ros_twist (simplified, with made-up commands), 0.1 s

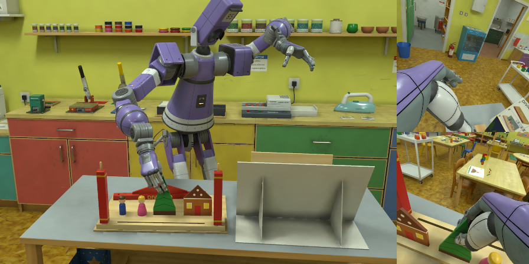R 613 -445 128, 18 33 -93, 87 -49 0, 0, tips 15 40 124, 24 54 125, 7 54 126, -10 41 61. L 477 245 513, 64 -40 -65, -53 -85 0, 96, tips 15 12 123, 21 -106 124, 4 -106 125, -13 -107 122. Base. Camera 1861 -939 704, -86 44 -27, 45 89 0

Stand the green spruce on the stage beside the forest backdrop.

right_twist: {linear: {x: -0.002, y: 0.007, z: 0.106}, angular: {x: 0.00, y: 0.00, z: 0.00}}
right_gripper: {position: 0.000}
right_thumb: {thumb_x: 0.000, thumb_y: 0.000, thumb_z: 0.000}
right_index: {index_x: 0.000, index_y: 0.000, index_z: 0.000}
right_middle: {middle_x: 0.000, middle_y: 0.000, middle_z: 0.000}
right_ring: {ring_x: 0.000, ring_y: 0.000, ring_z: 0.000}
left_twist: {linear: {x: 0.000, y: 0.000, z: 0.000}, angular: {x: 0.00, y: 0.00, z: 0.00}}
left_gripper: {position: 0.096}
left_thumb: {thumb_x: 0.000, thumb_y: 0.000, thumb_z: 0.000}
left_index: {index_x: 0.000, index_y: 0.000, index_z: 0.000}
left_middle: {middle_x: 0.000, middle_y: 0.000, middle_z: 0.000}
left_ring: {ring_x: 0.000, ring_y: 0.000, ring_z: 0.000}
cmd_vel: {linear: {x: 0.000, y: 0.000}, angular: {z: 0.00}}
